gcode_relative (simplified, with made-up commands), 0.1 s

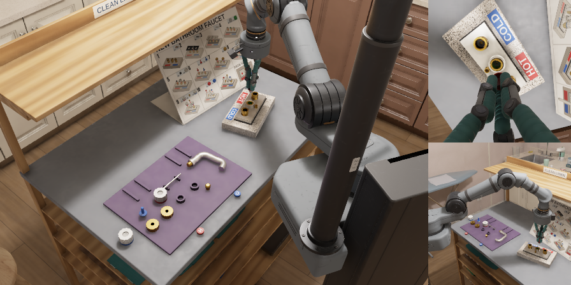R 677 11 135, -1 1 -100, 57 82 0, 7. Base. Camera -472 540 1072, 68 -23 -70, -32 -95 0

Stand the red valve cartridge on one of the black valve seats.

G91 G1 X5.8 Y-6.3 Z-3.2 A0.0 B0.0 C0.0 S0.0
